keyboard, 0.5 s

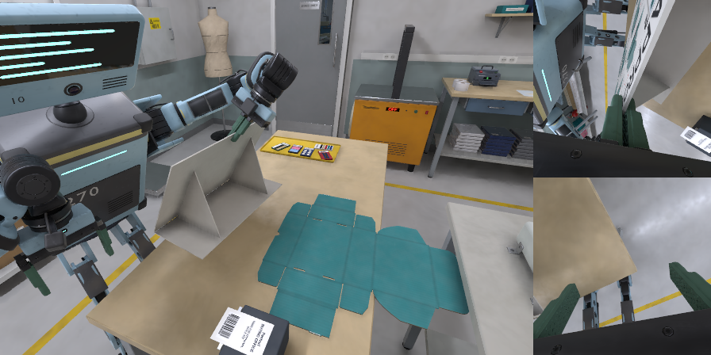R -389 427 378, 0 100 0, -61 0 -80, 110. L -98 286 709, -62 77 -12, 73 51 -46, 3. Base. Camera 650, -1 51 86, 100 2 0

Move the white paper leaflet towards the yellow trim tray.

L> x2 B 0 18 0.6
